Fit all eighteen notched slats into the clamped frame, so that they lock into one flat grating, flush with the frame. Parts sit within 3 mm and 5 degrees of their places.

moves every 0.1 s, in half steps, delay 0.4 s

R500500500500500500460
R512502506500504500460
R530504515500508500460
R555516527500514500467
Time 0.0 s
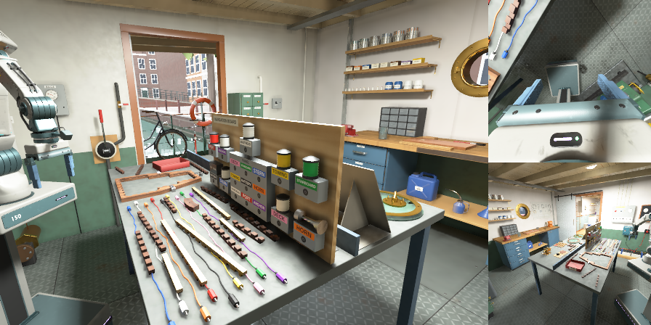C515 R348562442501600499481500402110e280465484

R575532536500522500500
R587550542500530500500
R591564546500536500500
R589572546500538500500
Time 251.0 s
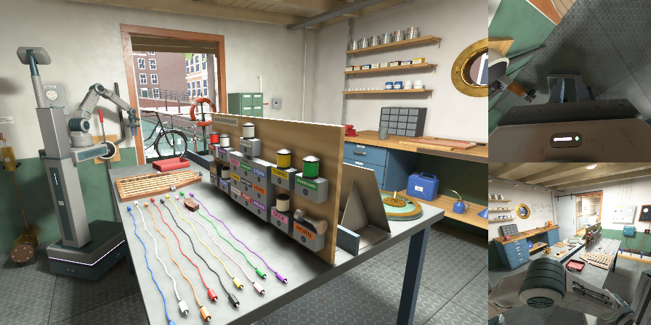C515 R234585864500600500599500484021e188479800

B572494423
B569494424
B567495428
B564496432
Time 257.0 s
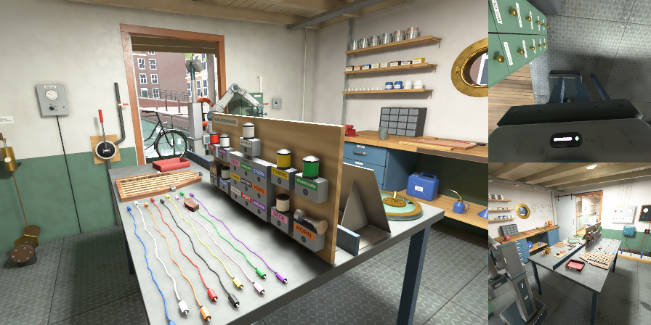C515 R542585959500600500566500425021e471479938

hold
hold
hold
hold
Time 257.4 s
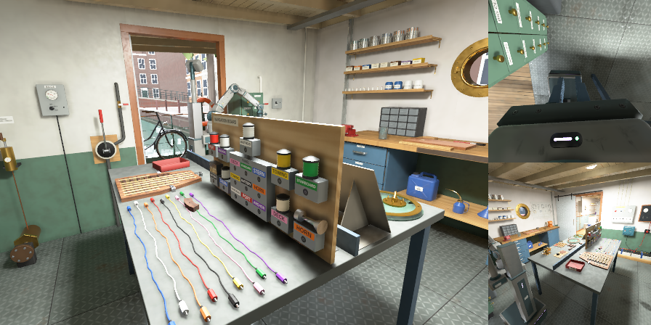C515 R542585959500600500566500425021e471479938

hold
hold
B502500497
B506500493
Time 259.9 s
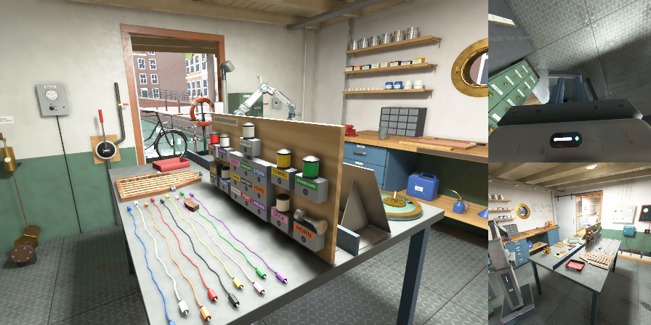C515 R622585910500600500523500403021e550478925

B574494421
B576494421
B577493418
B578493416
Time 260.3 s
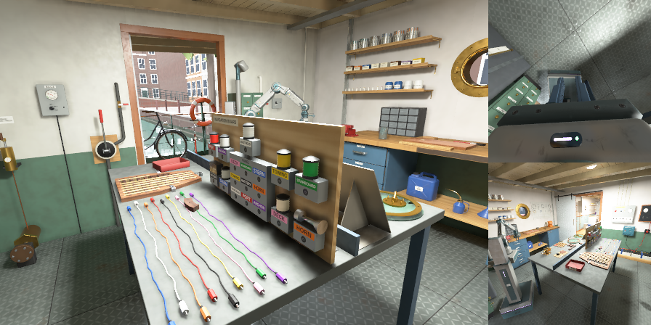C515 R650585872500600500498500400021e581478907

B579493416
B580493417
B580493416
B580493415
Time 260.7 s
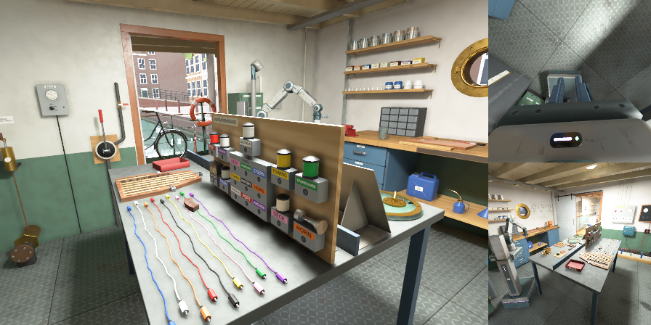C515 R669585830500600500475500403021e609478881

R498500498 B580493415
B579493415
B579493416
B578493418
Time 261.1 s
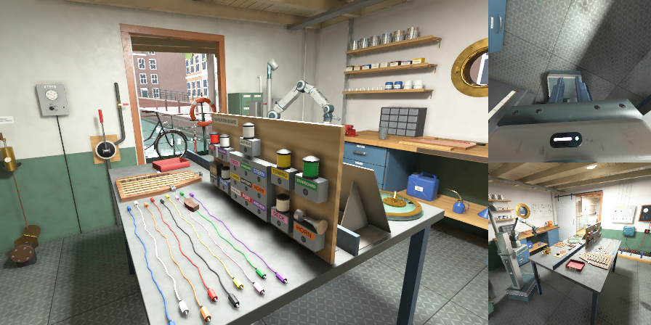C515 R677585789500600500454500411021e632478847

B578493419
B577493420
B576494422
B574494425
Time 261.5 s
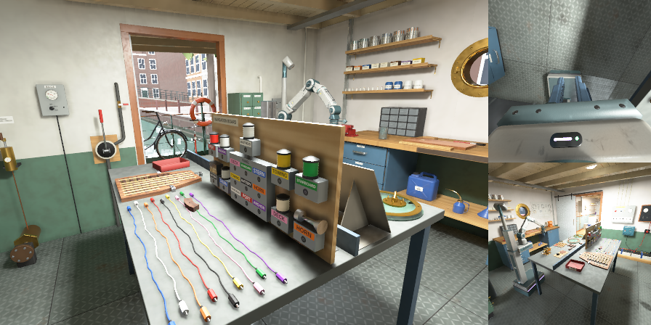C515 R674585740500600500434500425021e645479808

B572494427
B570495428
B568495431
B566496434
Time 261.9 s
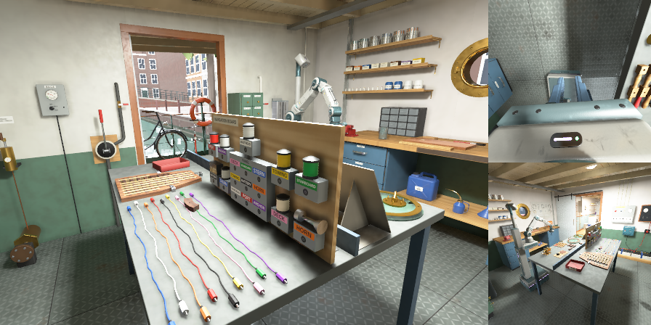C515 R659585695500600500417500444021e648479768

B564496435
B562496439
B559496440
R500500500 B556497444
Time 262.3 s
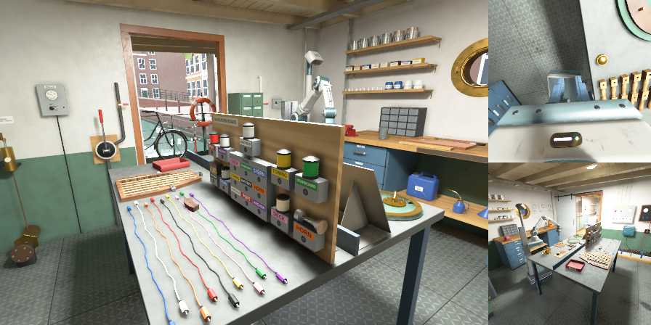C515 R637585658500600500407500464021e642479732

B553497448
B550498451
B547498453
B544498457
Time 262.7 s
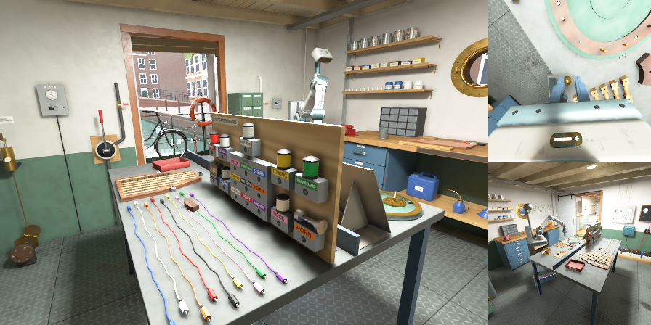C515 R608585628500600500401500485021e631479702

B540499460
B537499465
R502498502 B533499468
B530500470
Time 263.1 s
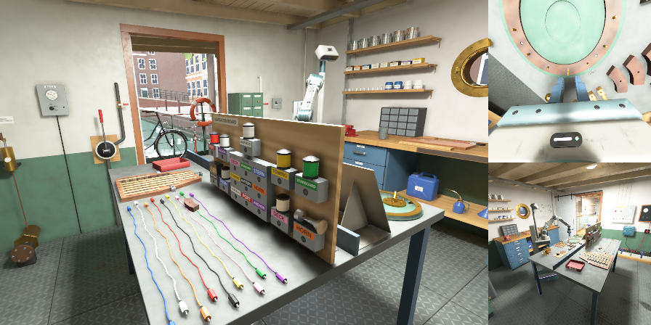C515 R587585612500600500400500498021e617479679

B526500476
B522500480
R502500500 B518500481
R502500500 B514500484
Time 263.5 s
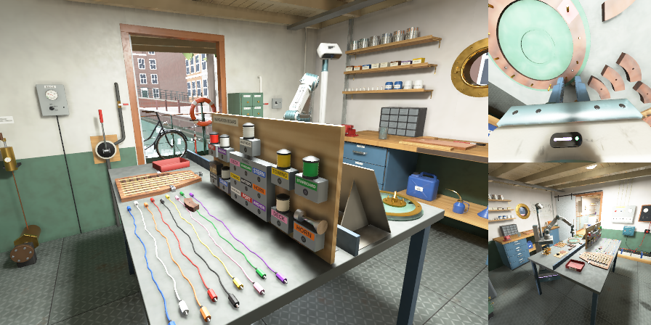C515 R567585601500600500401500510021e605479664

B510500488
B506500492
hold
hold
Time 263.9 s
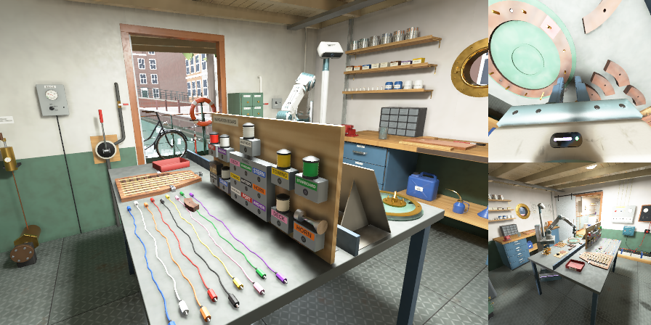C515 R554585595500600500402500517021e597479655

hold
hold
hold
hold
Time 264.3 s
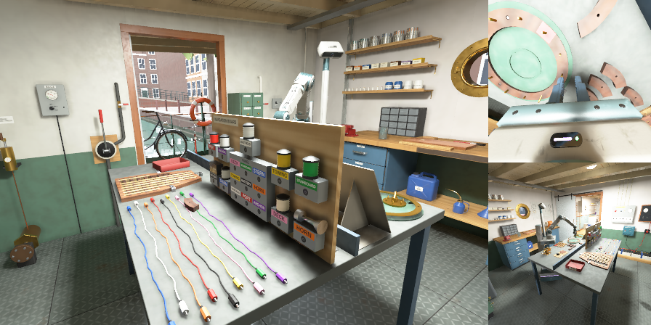C515 R552585593500600500402500519021e595479653

hold
hold
B501500499
B509500491
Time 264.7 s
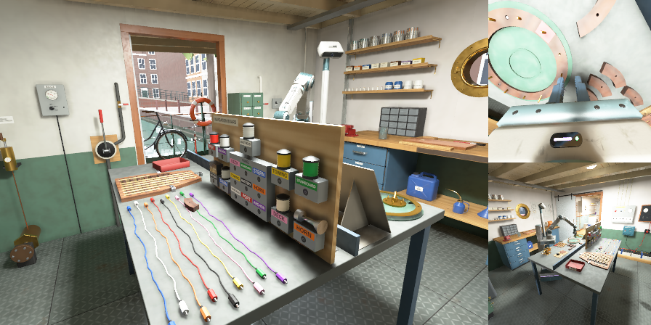C515 R551585594500600500402500519021e595479653

B524500478
R496502498 B540499463
B552498453
R496502498 B558497446
B559497446
